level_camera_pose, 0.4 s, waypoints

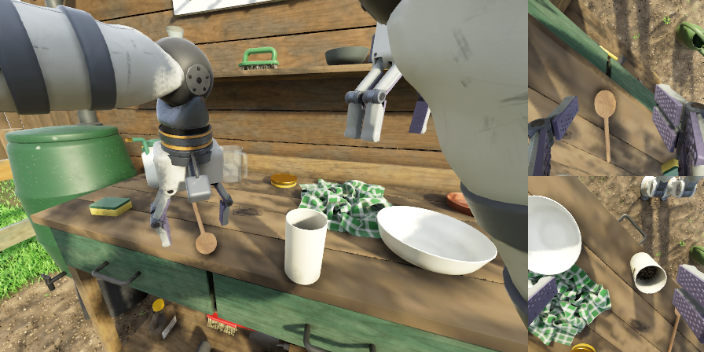R 186 44 290, 0 100 0, -89 0 -46, 120. L -117 194 291, -11 97 22, -90 -1 -44, 84. Camera 325, 0 34 94, 100 0 0
R546511323500600500411500454120 L471548323489597522410499456084

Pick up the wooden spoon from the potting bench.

L469562341484593533410500457084
